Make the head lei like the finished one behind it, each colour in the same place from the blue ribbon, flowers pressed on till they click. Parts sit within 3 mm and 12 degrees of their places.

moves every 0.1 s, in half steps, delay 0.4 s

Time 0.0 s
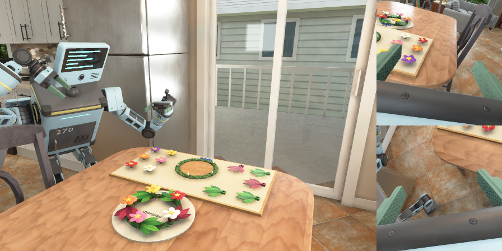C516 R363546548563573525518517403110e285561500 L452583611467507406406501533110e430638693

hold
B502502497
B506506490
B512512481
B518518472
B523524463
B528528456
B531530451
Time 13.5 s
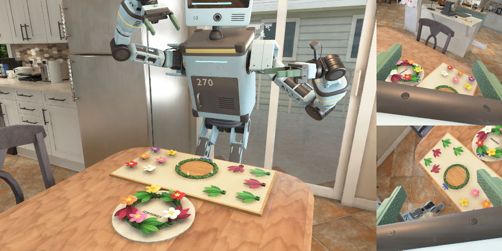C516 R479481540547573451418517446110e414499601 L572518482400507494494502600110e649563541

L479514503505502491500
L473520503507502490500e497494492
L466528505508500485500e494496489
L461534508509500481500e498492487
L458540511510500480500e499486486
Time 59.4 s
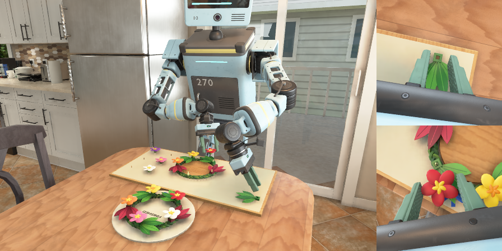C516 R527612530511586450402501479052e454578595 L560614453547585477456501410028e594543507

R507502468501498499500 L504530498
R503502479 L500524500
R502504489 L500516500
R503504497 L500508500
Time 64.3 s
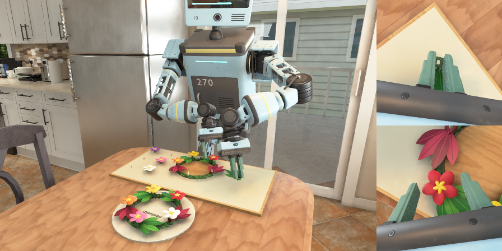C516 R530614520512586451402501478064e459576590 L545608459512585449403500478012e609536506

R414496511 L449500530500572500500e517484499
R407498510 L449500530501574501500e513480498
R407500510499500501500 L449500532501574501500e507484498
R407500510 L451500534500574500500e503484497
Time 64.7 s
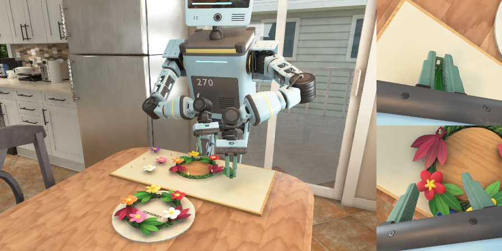C516 R523608521512586451402501478067e454574591 L537608464493585448401501515012e612535506

R407502513 L454502534500574500500e491482495
R409502512 L454500534500572500500
R416504510500502500500 L456498533500570500500e473474491
R427510509 L462500533500566500500e468478490
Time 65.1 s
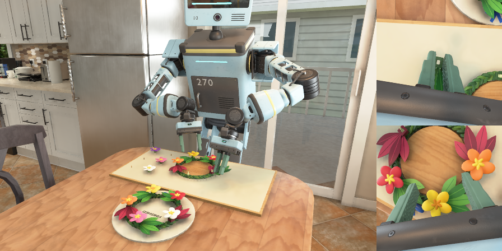C516 R503608523511586450402500478067e439572599 L526608470466585460424500565013e614532506

R437510508 L465498530500560500500
R448514507 L466504531501558499500
R456514504 L466504531500560500500
R463516505 L468508533500560500500
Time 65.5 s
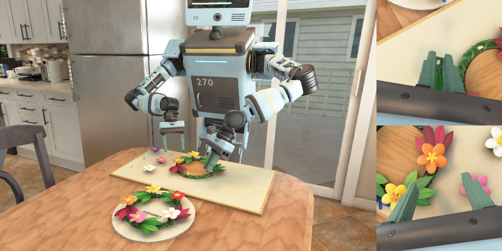C516 R483608525511586450402500479067e427567610 L516608478451585483468501595013e611528505

R472512504 L470514530500556500500
R482510502 L474520525500548500500
R492506500 L483520519500536500500
L489514512500522500500
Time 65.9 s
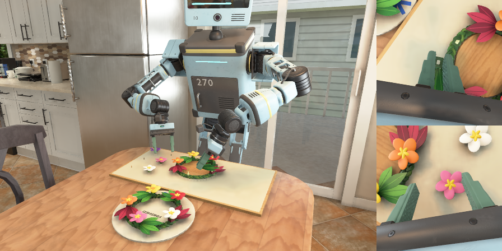C516 R473612527511586450402500479067e421565617 L509609484448585505511501599013e605529504

L496508504500510500500
L500504500500504500500
L500500500
hold
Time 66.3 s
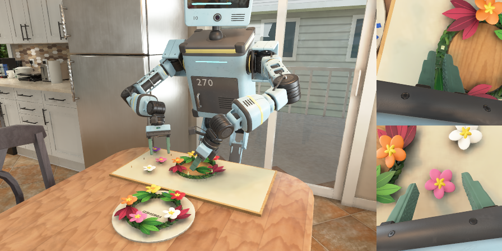C516 R469613527511586450402500479067e420564620 L504612489453585522542500591013e596536505

R500502500 L499500501
R500508497 L493500505
R503516494 L486500509
R503524494 L479500514
R500530494 L478502515
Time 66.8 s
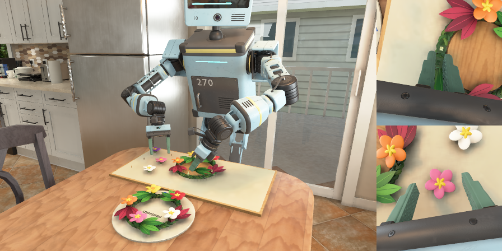C516 R469613527511586450402500479067e420564619 L504613490453585523545500589013e595538505

R498528496497500500500 L482506511
R501522499 L488508508
R500514500500500500500 L494512503
R500508500500500500479 L500514500
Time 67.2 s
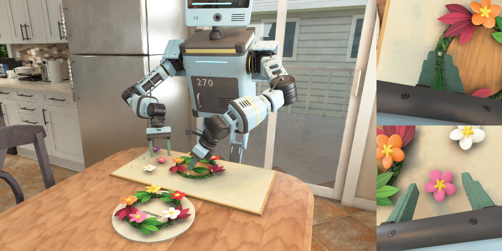C516 R470616526511586450402500479067e421565619 L501613491453585523545500589013e593538505

L501518499
L500518500
L500518500
L500516500
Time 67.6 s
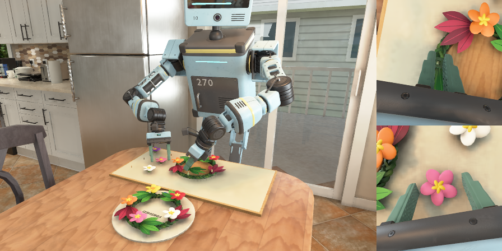C516 R470621526511586450402500479067e422567620 L498615493454585523545500589013e590539506

L500514500
R499500499500500500490 L500516500
L500516500499500499507
hold
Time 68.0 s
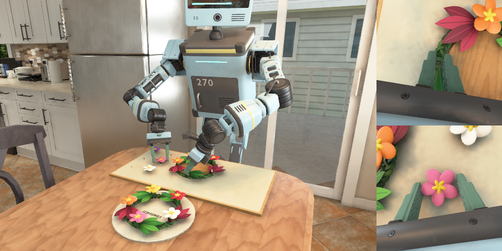C516 R470622526511586450402500479053e423568620 L498618493453585523545500589013e590541507

L500504500500500500507
hold
hold
hold
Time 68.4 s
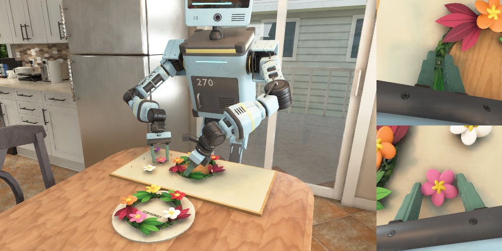C516 R470622526511586450402500479052e423568620 L498620493453585523545500589014e589542507

hold
L500504500500500500507
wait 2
R499488499e494488495 L500502500500500500510
R499472499 L500500500500500500508
R501456499
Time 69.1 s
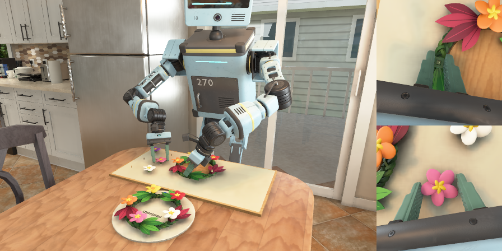C516 R470622526511586450402500479052e423568620 L498620493453585523545501589016e589542507

R510446495 L500494500
R527448479 L501478499
R545458462 L506458497500496500500
R557476452 L525440493499484499500
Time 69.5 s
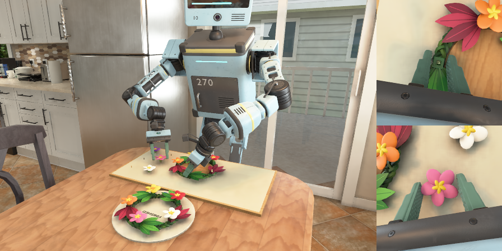C516 R469618525511586449402500479052e422566619 L498620493453585523545500589024e589542507

R562492446 L555432487499470499540
R565504448500502500500 L585446480500454500540
R561506450 L605468476501442499540
R556508453 L613474476501436499535
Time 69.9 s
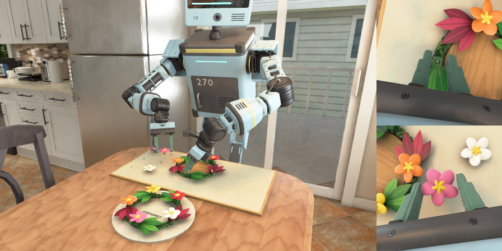C516 R476608520511586449402500479052e423564612 L499614493453585522543501590024e591539506

R546512461 L613474476503436500500
R537514468 L616476476503436500500
R528512474 L618476474501434499500
R520508483 L616476476501436499500e592486548
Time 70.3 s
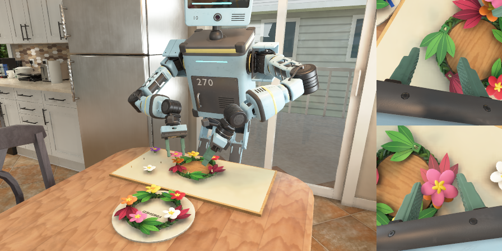C516 R490608508511586450402500480052e434567599 L519604488449586502507501600067e612527505

R512506489 L612478477501440499500e580488548
Re502496491 L595480481501448499500e565492545
L579486485501456499500
R499498499 L555488487500470500500
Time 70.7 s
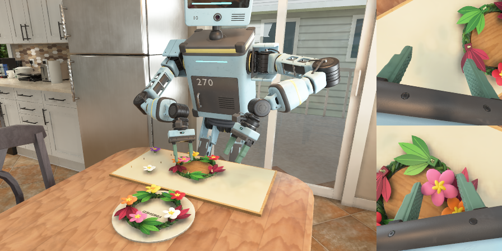C516 R498611502511586450402500480052e443568591 L544598483454586479459500591080e636522512

L535496494500482500500
L515496498500490500500
hold
hold
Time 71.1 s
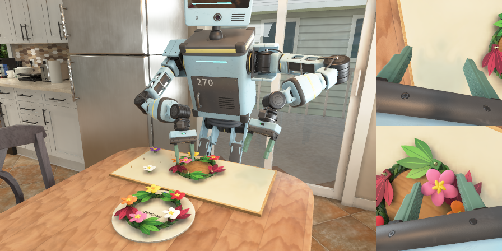C516 R499611501511586449402500480052e444567590 L564594479464586465429500571080e651520522

hold
R504500487
R507500474503500500500
R508502464 L501500499
R511504461
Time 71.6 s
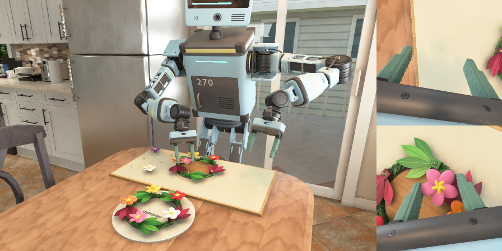C516 R499611501511586449402500480052e444567590 L567593479466586462425500566080e653520524

R508506467500498500500
R504506477
R501506490
R503504497
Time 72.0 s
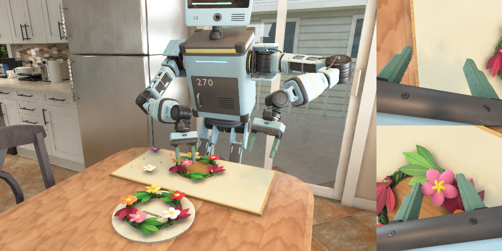C516 R500612496511586451402501480052e448566586 L567593479467586462425500566080e653520524

hold
R500502500
hold
hold
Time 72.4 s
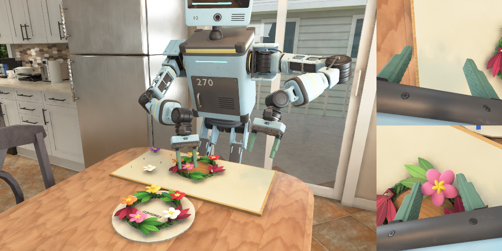C516 R501613491511586451402500479052e452565583 L567593479466586462425500566080e653520524

R500502500
R501504501
R501508501
R500510500
R500510500
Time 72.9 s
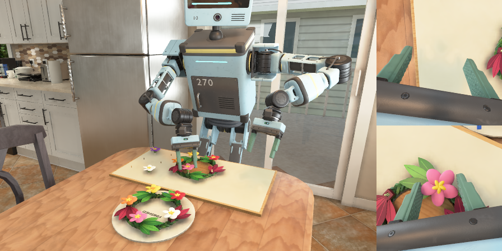C516 R501614491511586451402500479052e452565583 L567593479466586462425500566080e653520524

R500512500
R500516500
R500516500
R499522501 L500502500
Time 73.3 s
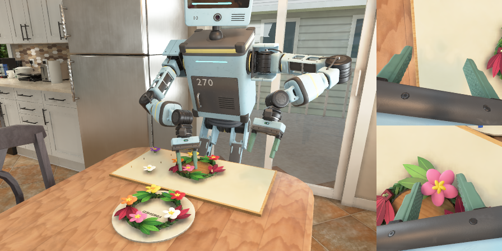C516 R502615491511586451402501479052e452565583 L567593479466586462425500566080e653520524

R499528501
hold
hold
hold
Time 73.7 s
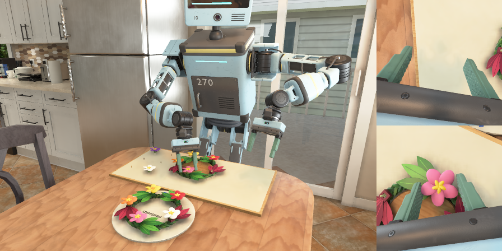C516 R502616491511586450402500479052e453566583 L567593479466586462425500566080e653520524

R499514501
R499504501
R499502501
R500502500503500500512
hold
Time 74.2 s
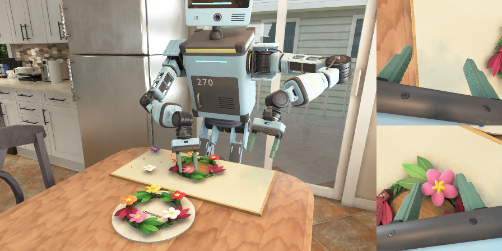C516 R502617491511585449402500479052e453566584 L567593479466586462425500566080e653520524

hold
R500498500
R500494500
R500478500
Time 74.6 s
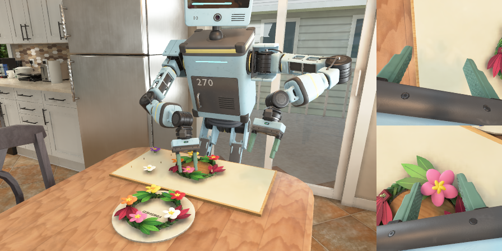C516 R502617491511586450402500479061e453566583 L567593479466586462425500566080e653520524

R493462502
R464458513500500500503
R431464526
R404478535497500500500
